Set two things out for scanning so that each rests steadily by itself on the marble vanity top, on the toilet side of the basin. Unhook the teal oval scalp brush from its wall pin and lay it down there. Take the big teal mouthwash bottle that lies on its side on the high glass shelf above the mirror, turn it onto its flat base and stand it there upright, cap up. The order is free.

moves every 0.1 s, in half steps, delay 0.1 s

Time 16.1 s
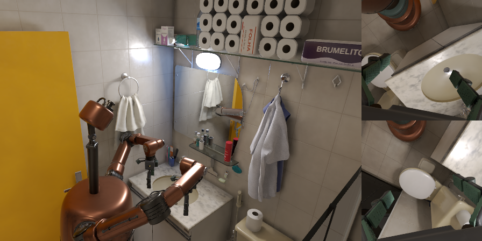C522 R513743534500600500505500600138e476679455 L455755608500600500505500600138e406710677

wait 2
Le504506501
hold
Le511514503
R499500499
L499498499e516516502
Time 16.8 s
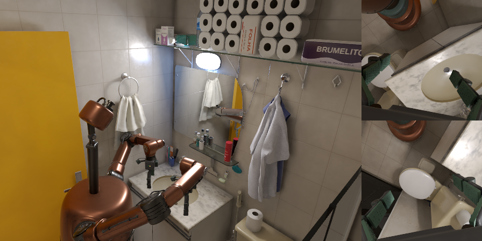C522 R513743535500600500505500600138e476679456 L455755608500600500505500600138e406711677

Le514516503
hold
Le514516503
Le517518503
Le520522503
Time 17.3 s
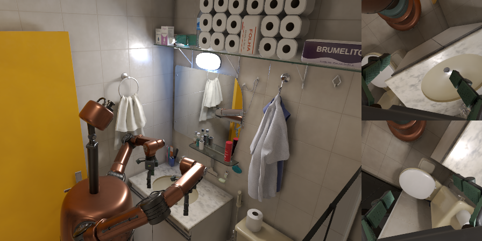C522 R513743534500600500505500600138e476679455 L455755608500600500505500600138e409714677

Le520522503
Le521526504
Le521526504
Le524524502
Le525528503
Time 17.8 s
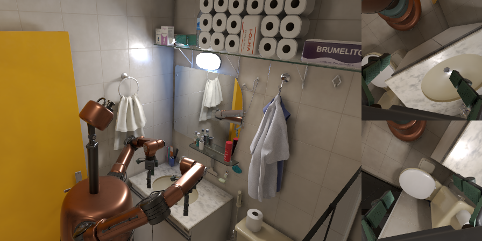C522 R513743534500600500505500600138e476679455 L455755608500600500505500600138e413719678

Le527528502
hold
hold
hold
hold
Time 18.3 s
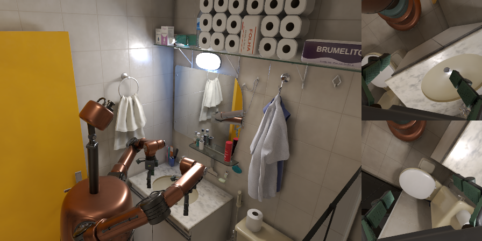C522 R513743534500600500505500600138e476679455 L455755608500600500505500600138e417723678

hold
L514508494492498500500e496510501
L528518489483496500496e490522504
L550530482470492501500e490544507
L567538477462490501493
L582542472456488501500
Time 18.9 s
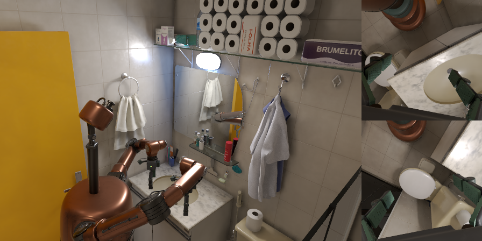C522 R513743534500600500505500600138e476679455 L459757607500600493504507600134e416726679

L592544465453484501495
L602544458453480501500
L609542451455476502494
L621536446458472502500
L626530440462468504492
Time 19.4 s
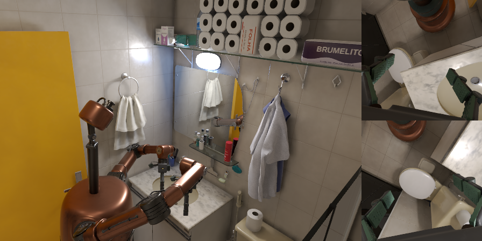C522 R513743534500600500505500600138e476679455 L477766600500593463492537593123e418737679

L633522436469464505500
L636516433477462505491
L638508432486460508500
L638500432494458511500
L635492435503456514500
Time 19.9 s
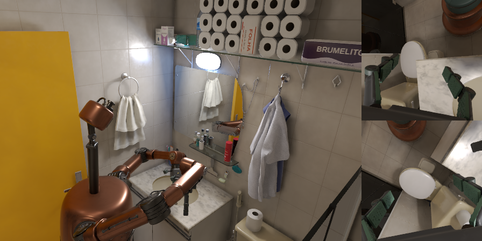C522 R513743535500600499505501600138e476679455 L503771589506584446470553579108e434744675

L633484439511454514500
L628480447518454513500
L622478456524456513500
L613476467527458513500
L608476475531460512500
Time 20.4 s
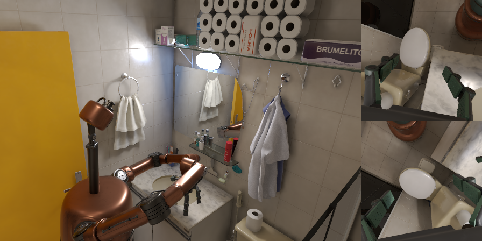C522 R513743534500600499505501600138e476679455 L529769578511588454442543569108e461744661

L602474487535462510500
L596476495538464510500
L590478506541468507500
L583480516544470505500
L579482526545472500500
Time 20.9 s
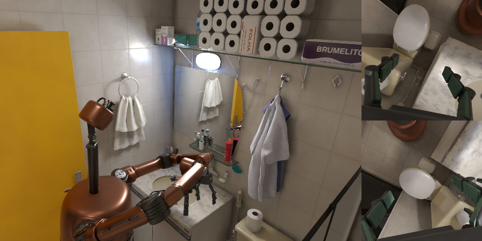C522 R513743534500600499505501600138e476679456 L549766575511597478423522560108e481734642

L573484535547474499500e542430420
L568486543547476496500e535430424
L562488549550478493500
L555490556550480491500
L549494558550484488500
